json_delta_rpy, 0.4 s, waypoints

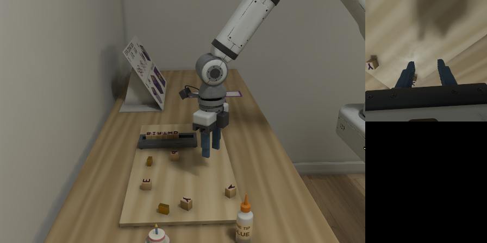R 578 71 104, -1 -1 -100, -56 -83 1, 44. Base. Camera 644 884 543, 1 -92 -40, -100 0 -2

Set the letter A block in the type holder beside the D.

{"arm": {"position": {"x": -43.5, "y": 90.6, "z": -36.0}, "rotation": {"roll": 0.2, "pitch": -0.2, "yaw": -16.0}}, "base": {"forward": 0.2, "left": 0.0, "turn_left": 0.0}}
